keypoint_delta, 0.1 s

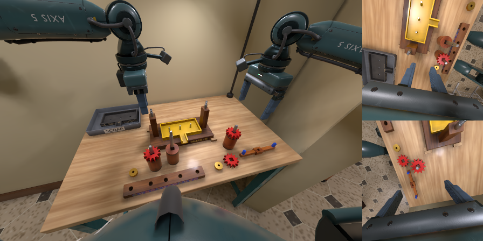R 244 236 342, 0 100 0, -25 0 97, 103. L -117 222 317, 0 100 1, 24 1 -97, 35. Base. Head -4 42. Camera 438, 0 67 75, 100 0 0

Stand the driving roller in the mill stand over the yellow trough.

R501500501500500499500501499 L540497470500501500501501500 B500500500
